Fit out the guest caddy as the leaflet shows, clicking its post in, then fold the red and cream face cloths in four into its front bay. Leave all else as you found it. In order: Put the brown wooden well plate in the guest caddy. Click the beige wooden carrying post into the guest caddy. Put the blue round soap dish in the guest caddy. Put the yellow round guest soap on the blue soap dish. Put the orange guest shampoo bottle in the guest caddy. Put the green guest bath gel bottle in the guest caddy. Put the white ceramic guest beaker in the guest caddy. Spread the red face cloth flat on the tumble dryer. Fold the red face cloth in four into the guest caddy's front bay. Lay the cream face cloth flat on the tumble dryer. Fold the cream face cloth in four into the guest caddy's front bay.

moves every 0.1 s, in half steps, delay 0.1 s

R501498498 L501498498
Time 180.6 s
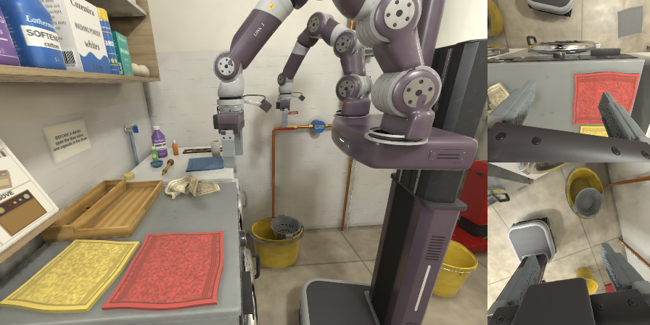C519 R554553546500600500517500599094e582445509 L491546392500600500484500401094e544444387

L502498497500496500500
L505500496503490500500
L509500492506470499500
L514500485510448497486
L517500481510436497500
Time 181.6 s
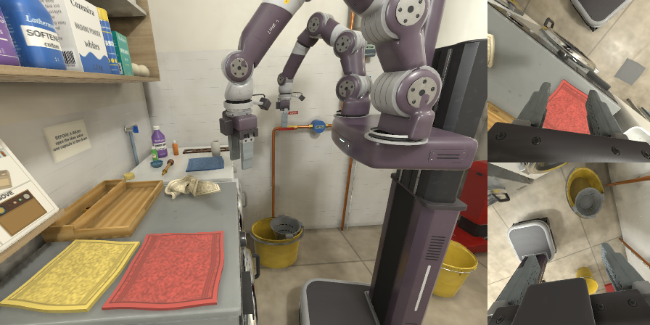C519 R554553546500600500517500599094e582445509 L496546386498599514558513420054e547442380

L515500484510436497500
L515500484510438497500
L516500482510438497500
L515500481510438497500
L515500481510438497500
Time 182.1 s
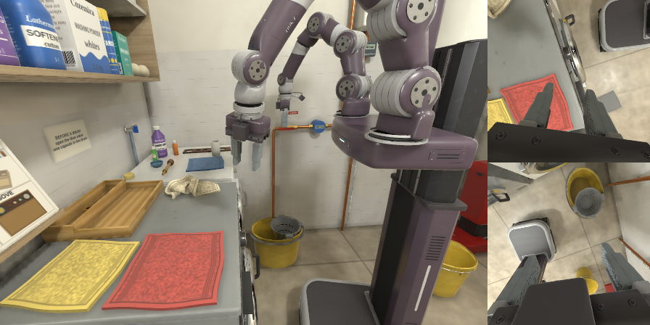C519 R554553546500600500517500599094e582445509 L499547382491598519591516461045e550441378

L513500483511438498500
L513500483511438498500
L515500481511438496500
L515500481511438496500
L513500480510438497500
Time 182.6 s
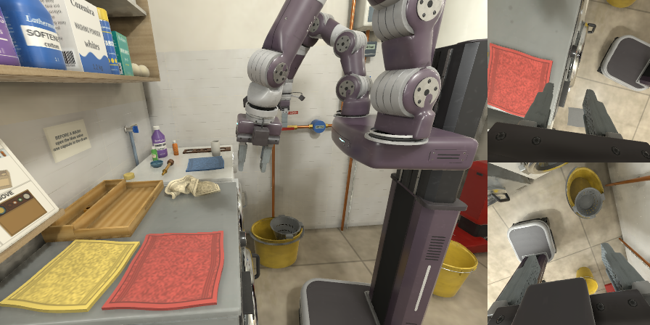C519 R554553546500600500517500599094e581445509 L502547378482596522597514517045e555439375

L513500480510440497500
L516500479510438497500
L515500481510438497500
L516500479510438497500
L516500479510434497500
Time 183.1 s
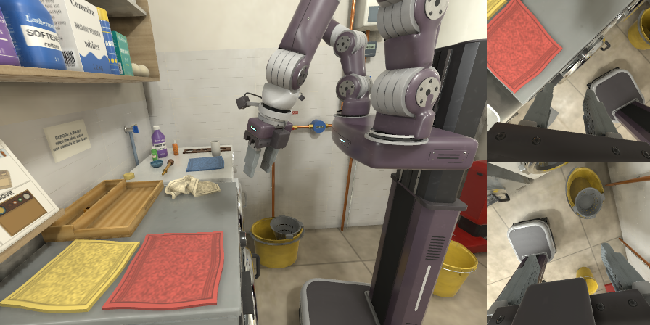C519 R554553546500600500517500599094e581445509 L505548372472594518569507572045e560437373

L515500477510432497500
L513502480510444497500
L510500487506466499500
L506500495501484498500
hold
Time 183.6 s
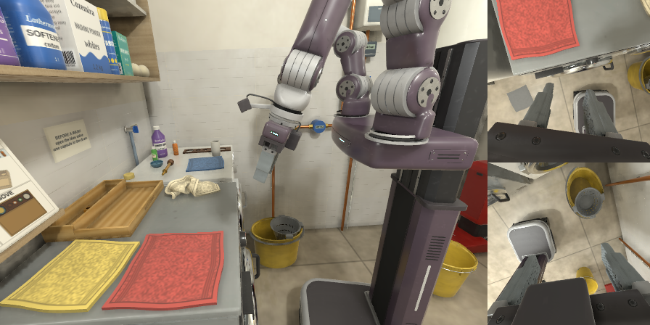C519 R554553546500600500517500599094e581445509 L508548369468594512534500594045e562436373

L501500498500500500500
hold
L501498498
hold
B504497498
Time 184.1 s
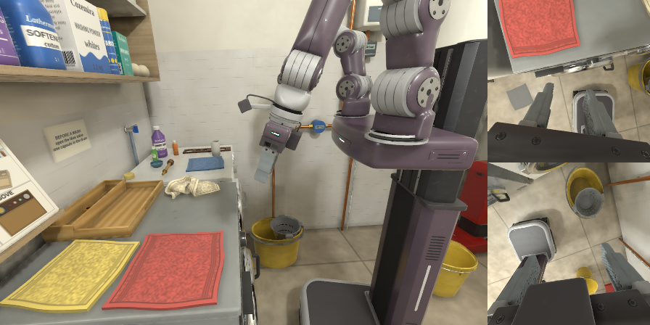C519 R554553546500600500517500599094e581445509 L508548368468594512534500594045e562436373

B514491491
B528482483
B539474476
B545470473
B546469472
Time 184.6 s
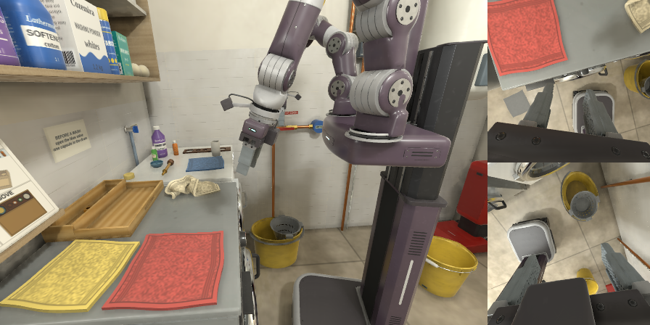C519 R550553559500600500522500598094e576445519 L495548384468594514539500592045e551436383

B542472475
B532479480
B518488488
B507496494
B502500492
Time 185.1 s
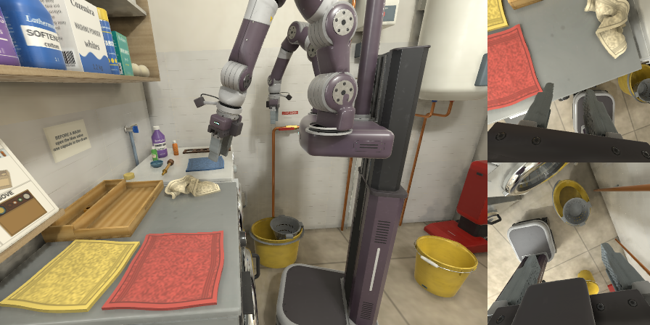C519 R544554578500600499529500596094e568444537 L477548407470594515545500589045e533436404

B503502484
B506502474
B509502465
B512502457
B513503449
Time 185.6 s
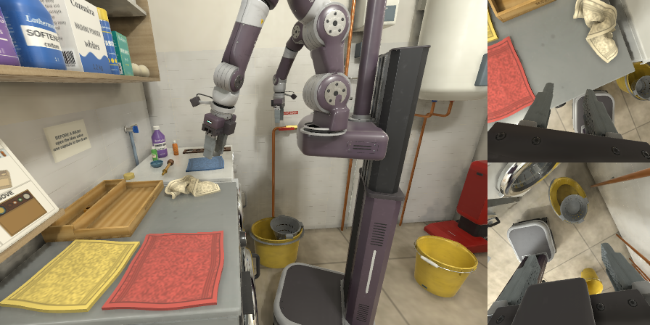C519 R554553582500600500538500592094e573445539 L470548418471594518554500584045e524436411

B515504441
B516504435
B518504429
B519504424
B521504419
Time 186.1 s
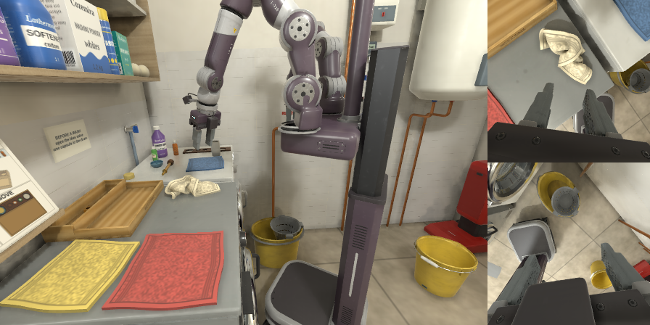C519 R575553587500600500557500582094e583445542 L458548445476594524570500571045e511436424

B522504416
B522504414
B522504414
B522504416
B522504415
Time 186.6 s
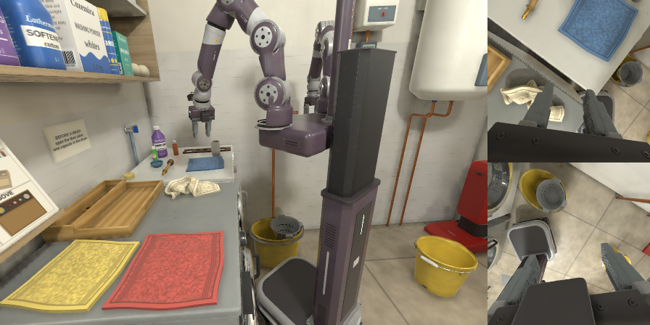C519 R608553587500600500581500559094e602445541 L451548491485594531590500544045e493436457

B521504418
B521504420
B519504424
B518504429
B517503435
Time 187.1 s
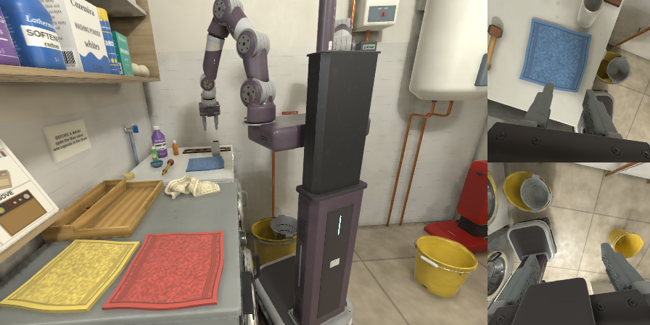C519 R635553578500600500594500534094e617445536 L458548530494594534599500517045e488436486

B515503442
B513503449
B511503456
B509502465
B506501475
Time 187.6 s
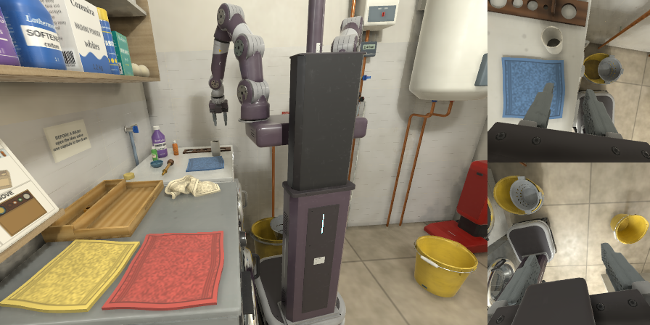C519 R650553569500600500599500517094e625445531 L467548553500594534600500499045e490436504

B504501483
hold
hold
hold
L498502503500508503500 B500500500
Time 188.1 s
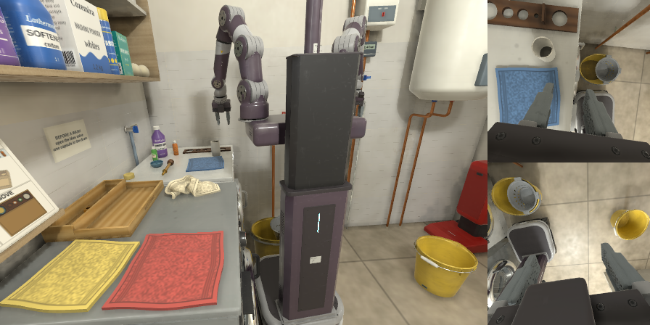C519 R653553567500600500599500514094e626445530 L469548557501594534600500496045e490436507

L494506511501520506500
L490512523500540510500
L486518532499558514496
L485520536499566517500
L483518535501564516493
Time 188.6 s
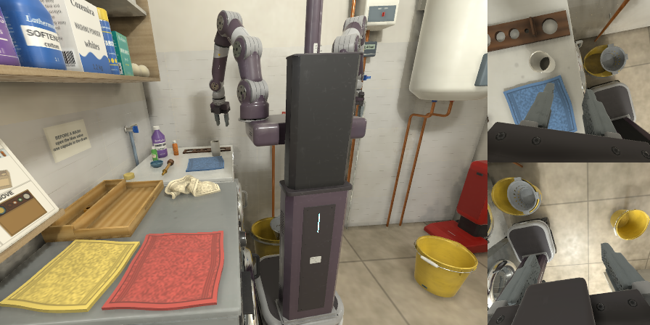C519 R653553567500600500599500514094e626445530 L467551562504594533593508465041e487439511

L485518533501564516500
L485518533502562517496
L485518533502562517500
L483518535502562517500
L483518535501564516500
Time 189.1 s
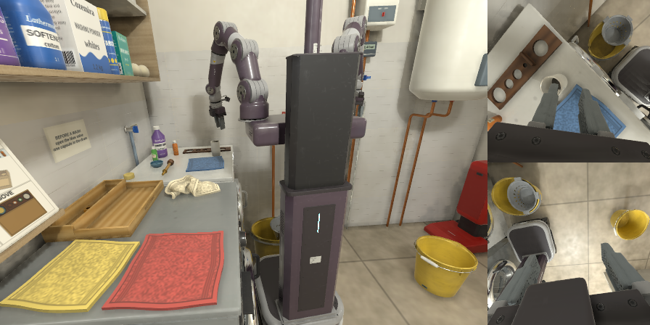C519 R653553567500600500599500514094e626445530 L463556572508595529557520420032e482446520

L485518533501564516500
L483518532502562517500
L483518532502562517497
L485518533501562518500
L483518535499562517500
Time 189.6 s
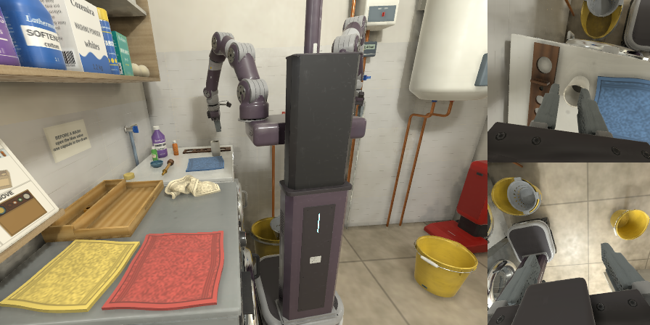C519 R652553567500600500599500514094e626445530 L458562581509597524500525403029e478454528

L483520535501562516500
L482520534502562517500
L483518532502562517500
L482518534501562518500
L483518535501562518500
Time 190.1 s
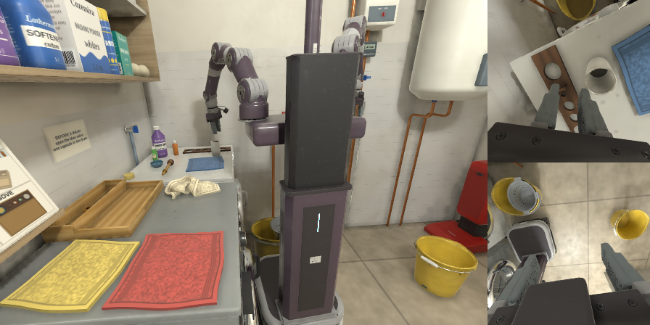C519 R652553567500600500599500514094e626445530 L454567590507598520445520419029e476462535

L483520535501564516500
L483518535501562516500
L481518535502562517500
L482518534501564518500
L482518534501562518500
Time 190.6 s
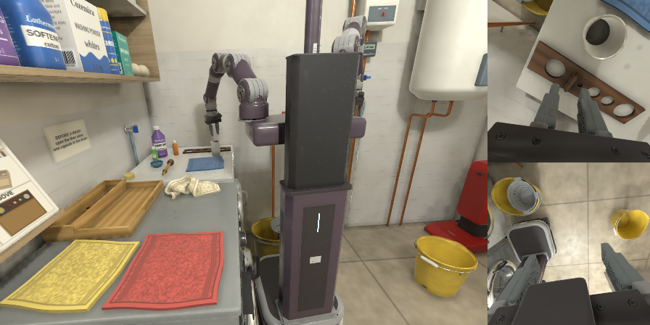C519 R652553567500600500599500514094e626445530 L449572600502598517407509464029e474472542

L487514527502548514500
L492508517501530508500
L497502508502514504500
hold
L500498497
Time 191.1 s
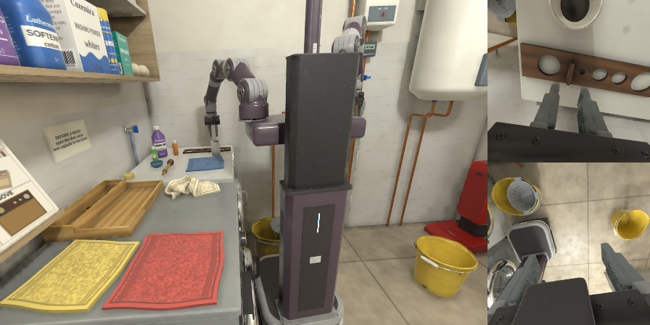C519 R652553567500600500599500514094e626445530 L446575605499598517400500494029e474479546

hold
hold
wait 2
L501496496
hold
hold
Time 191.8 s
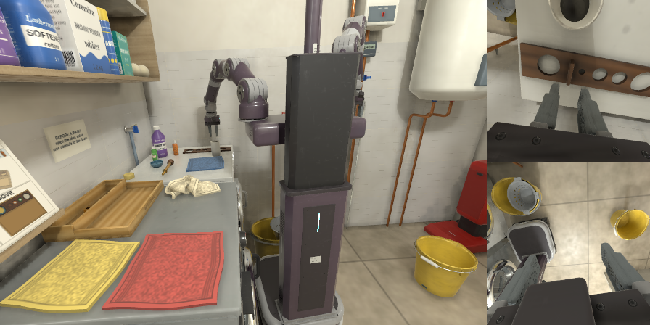C519 R652553567500600500599500514094e626445530 L446575605499598518400500494029e474478545

hold
L499516502
L499534504
L501558506
L501570508
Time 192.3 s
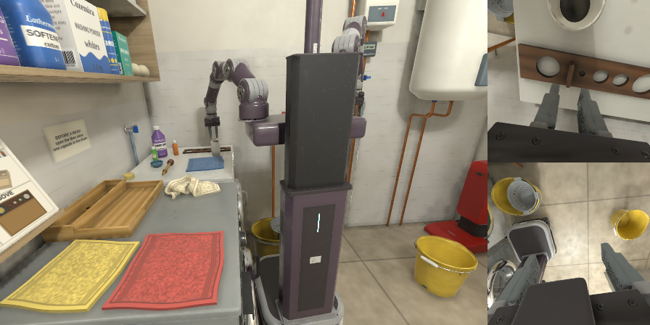C519 R653553567500600500599500514094e626445530 L446580606499598517400500494029e473484547

L500570507500500500500
L500558507
L499544504
L500526503
L500512500
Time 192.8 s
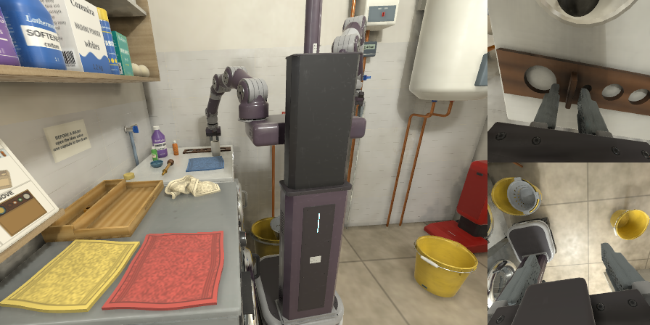C519 R652553567500600500599500514094e626445530 L446595608499599517400500494029e472497550

L498502499502500501471
hold
L500500497500500500500
L501500498
hold
hold
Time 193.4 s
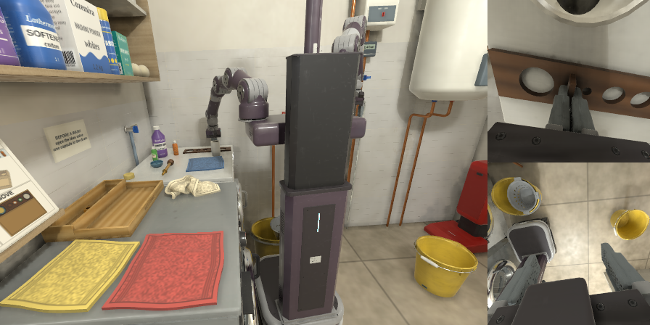C519 R652553567500600500599500514094e626445530 L446596608499598517400500494007e472497550

L501486498
L500470500500498500500
L500448507500484500500
L503434512500468500500
L507424520499454502500
L507422523499442502500
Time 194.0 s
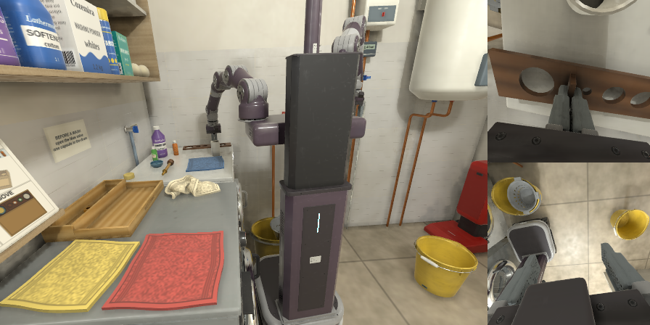C519 R652553567500600500599500514094e626445530 L446588610497598517402500482007e474491550

L498426509500440500500
L488432483500442500500
L476444456500442500500
L469456439500440500500
L463466427500436500500
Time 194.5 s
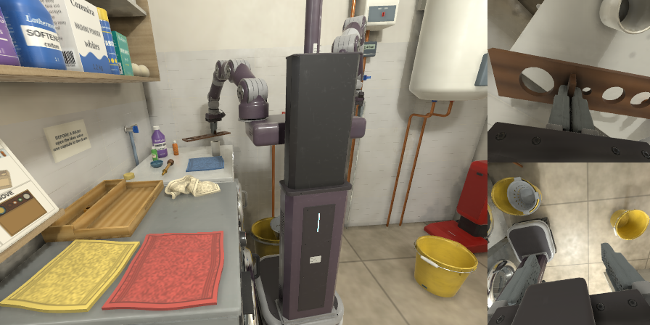C519 R653553568500600500599500514094e626445530 L445570609489599513424500435007e477478548

L462474421499434502500
L464480422499436502500
L466484426499440502500
L467490425498440499500
L468496423498440499500
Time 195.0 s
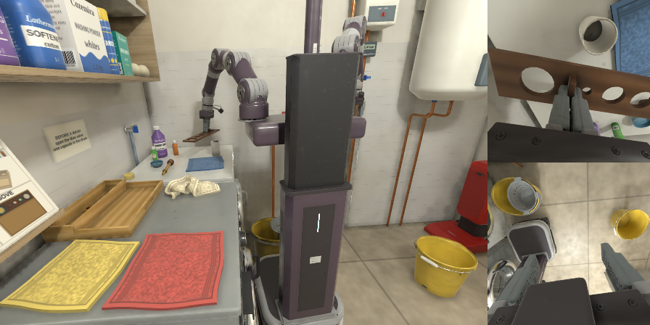C519 R652553567500600500599500514094e626445530 L435564588483598505477501403007e474466537

L468506423497440500500
L470514424499440502500
L474526425499440502500
L479534431500440500500
L486546439500440500500
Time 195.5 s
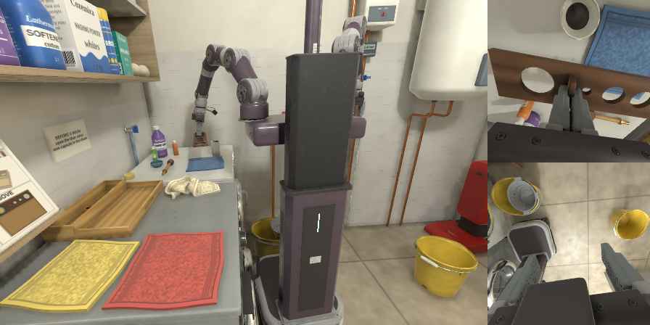C519 R652553567500600500599500514094e626445530 L428567571483598496526500403007e470465532

L488554446499442502500
L493562450499440502500
L495568451500436500500
L496568456500438500500
L496564462500446500500
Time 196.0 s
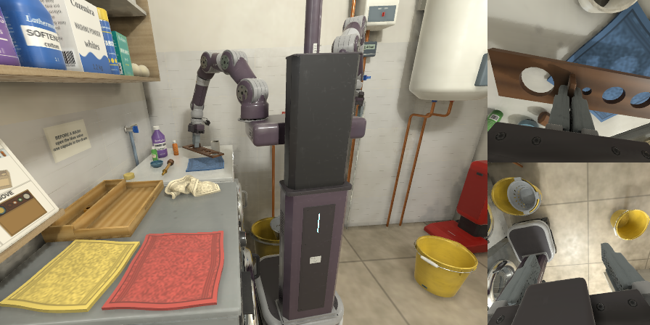C519 R652553567500600500599500514094e626445530 L425584556489599487577500436007e461476531

L498554476499466502500
L500544490
L501530496502498501500
L502518497
hold
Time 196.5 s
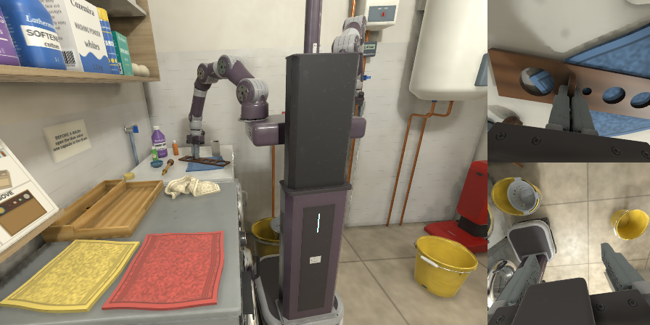C519 R652553567500600500599500514094e626445530 L424595552492598484589500454007e458484532

L502510497500500500515
hold
L501500498
hold
L501500498
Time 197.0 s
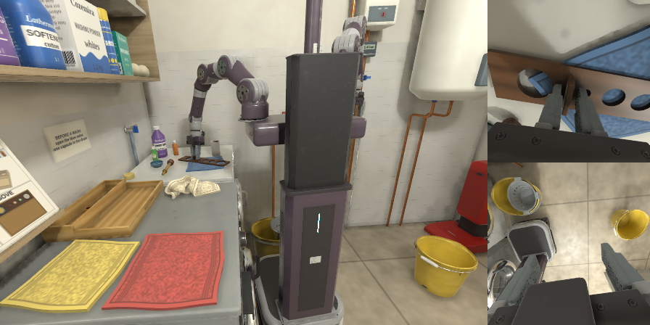C519 R652553567500600500599500514094e626445530 L424596552492598485589500454022e458484532

L502500501508500496500
L503502502517500491500
L505502504528500483500
L506502502537500478500
L505498504543500477500
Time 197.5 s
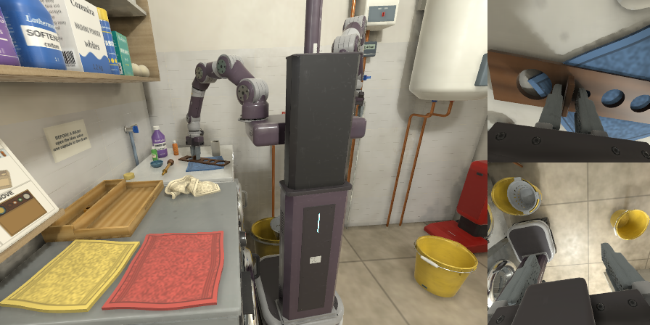C519 R652553567500600500599500514094e626445530 L425597553500600499589499454022e454483527

L505494504545500477500
L504496505547500475500
L504496505544500476500
L502496507536500482500
L502498504527500488500
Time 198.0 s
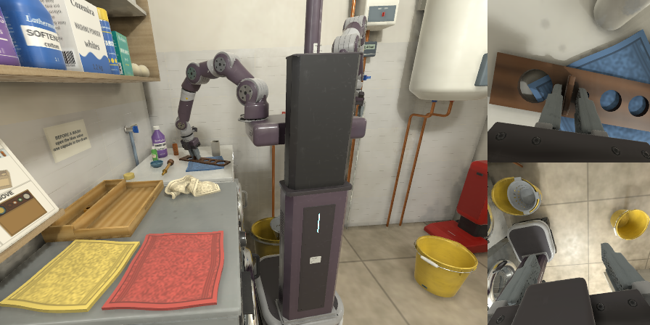C519 R652553567500600500599500514094e626445530 L426596554519591536589499454022e448486514

L502498504516500492500
L502500501507500498478
hold
hold
L503504500501500498500
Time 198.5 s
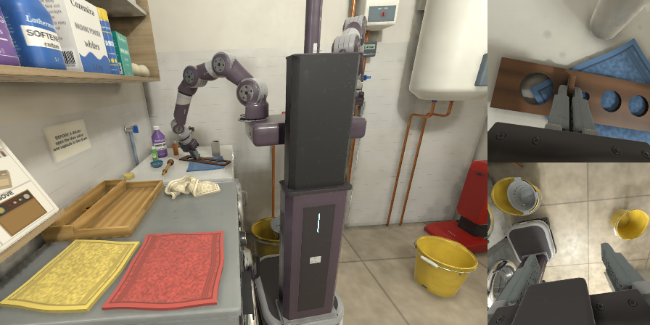C519 R653553567500600500599500514094e626445530 L426595555522587544589501454008e447488512

hold
hold
L504488498
L502468497
L496430495500490500500
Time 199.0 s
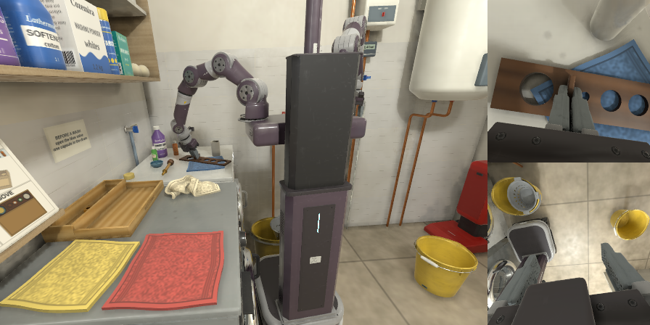C519 R652553567500600500599500514094e626445530 L426594555523587544589500454008e447487512

L492402484500480500500
L486406462500470500500
L481432435498462499500
L474456405500454497500
L467474382501448498500
